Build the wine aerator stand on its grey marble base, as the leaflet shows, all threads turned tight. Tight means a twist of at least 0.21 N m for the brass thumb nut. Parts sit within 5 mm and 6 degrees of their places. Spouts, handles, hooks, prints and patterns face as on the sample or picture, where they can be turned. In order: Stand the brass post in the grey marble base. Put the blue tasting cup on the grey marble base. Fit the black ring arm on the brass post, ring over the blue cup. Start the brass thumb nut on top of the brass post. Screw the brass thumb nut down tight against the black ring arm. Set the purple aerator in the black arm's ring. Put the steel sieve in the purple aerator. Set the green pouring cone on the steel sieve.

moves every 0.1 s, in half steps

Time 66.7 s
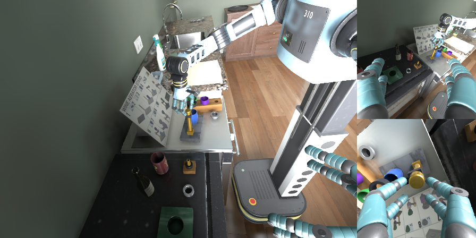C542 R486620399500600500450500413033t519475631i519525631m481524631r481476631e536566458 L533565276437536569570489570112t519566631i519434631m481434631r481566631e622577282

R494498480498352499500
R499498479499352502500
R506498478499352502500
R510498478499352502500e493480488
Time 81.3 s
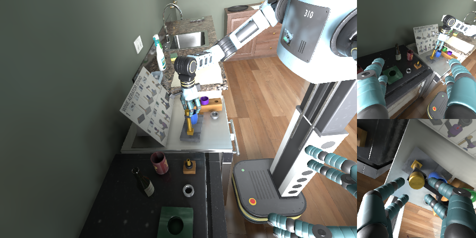C542 R494620398500600500462500592039t518472631i519528631m481524631r481476631e543578455 L533565276437536569570489570112t519566631i519434631m481434631r481566631e622577282

Ri500498500m500502500r500498500
hold
hold
R503476504497500501500t500493500i500507500m500507500r500493500
R504456506498502504500
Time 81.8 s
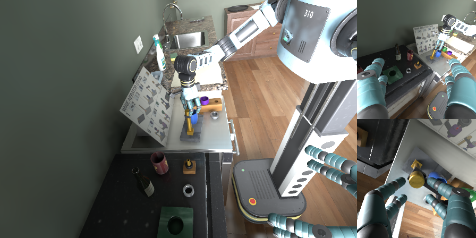C542 R494618398500600500462500592041t519471631i519528631m481528631r481472631e543578455 L533565276437536569570489570112t519566631i519434631m481434631r481566631e622577282

R512442526497504507500e498490537
R522446552496508514500e503486572
R535468581495508515500m500502500r500498500e518484612
R546494604494508513500e538492626
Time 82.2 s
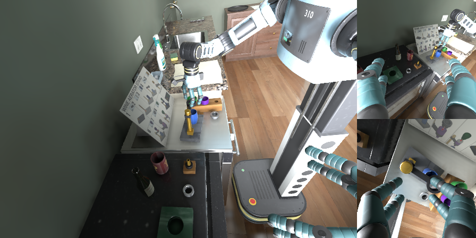C542 R497611407491600497466500594049t519467631i519533631m481532631r481468631e544576466 L533565276437536569570489570112t519566631i519434631m481434631r481566631e622577282

R550520614496506509500
R552534615497506507500
R549544612497506507500
R547550611497506507500
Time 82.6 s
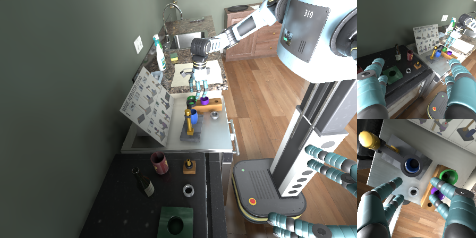C542 R504615424487599495469501595049t519467631i519533631m481533631r481467631e556577487 L533565277437536569570489570112t519566631i519434631m481434631r481566631e622577282

R548556609498504508500
R547562606498504508500
R542570597498506510500
R537576586497508512500
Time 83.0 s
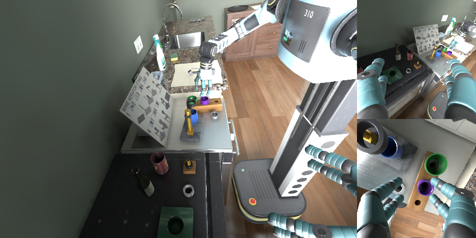C542 R512628444480598494472501596049t519467631i519533631m481533631r481467631e573574503 L533565277437536569570489570112t519566631i519434631m481434631r481566631e622577282

R528574562497506512500
R519562540498506510500
R510540520499504506500
R506520507
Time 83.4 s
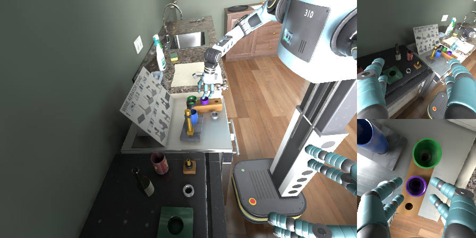C542 R515637451475597493475501597049t519467631i519533631m481533631r481467631e582572508 L533565277437536569570489570112t519566631i519434631m481434631r481566631e622577282

hold
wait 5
R500500500
hold
hold
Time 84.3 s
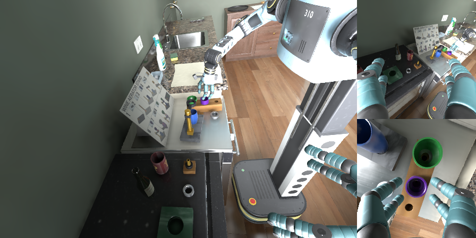C542 R515638451475597493475500597049t519467631i519533631m481533631r481467631e582572508 L533565277437536569570489570112t519566631i519434631m481434631r481566631e622577282

hold
R501512503
R504528502
R504538502
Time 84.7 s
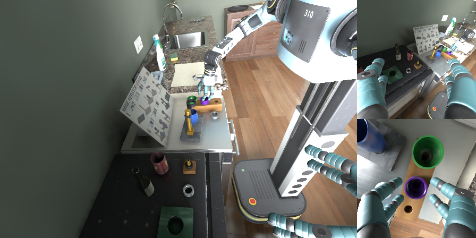C542 R515641451475597493475500597049t519467631i519533631m481533631r481467631e582573508 L533565277437536569570489570112t519566631i519434631m481434631r481566631e622577282

R504540502t500505500i500495500m500495500r500505500
R502534501
R502526501t500505500m500495500r500505500
R502514501t500505500i500495500m500495500r500505500
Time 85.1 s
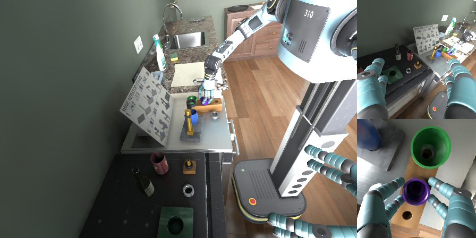C542 R515646451475597493475500597041t519472631i519529631m481529631r481471631e582575506 L533565277437536569570489570112t519566631i519434631m481434631r481566631e622577282

Rt500505500i500496500m500495500r500505500
Rt500505500i500495500m500495500r500505500
R502500501t500505500i500496500m500498500r500505500
Rt500502500i500499500r500502500
Rt500505498i500493498m500491498r500508498
Rt500509497i500486496m500484496r500514496
